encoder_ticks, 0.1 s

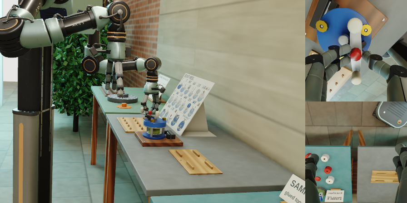R joints 0 54 125 59 -108 -91, 384 -371 349, 3 0 -100, -50 87 -1, 126, tips 0 -75 146, 12 74 147, -12 74 147. L joints -10 9 111 9 -100 62, 359 276 155, 0 0 -100, -52 -85 0, 19, tips 0 19 145, 12 -17 147, -12 -17 147. Torso joints 931. Base. Camera 739 -1454 519, -21 96 -18, 97 22 7
2050,2662,3471,2715,814,1016,126,0,-75,146,12,74,147,-12,74,147,1929,2154,3310,2151,909,2752,19,0,19,145,12,-17,147,-12,-17,147,931,0,0,2048

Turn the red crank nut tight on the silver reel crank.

2050,2662,3470,2715,814,1015,126,0,-75,146,12,74,147,-12,74,147,1932,2151,3305,2149,908,3052,20,0,19,145,12,-18,146,-12,-17,147,931,0,0,2048
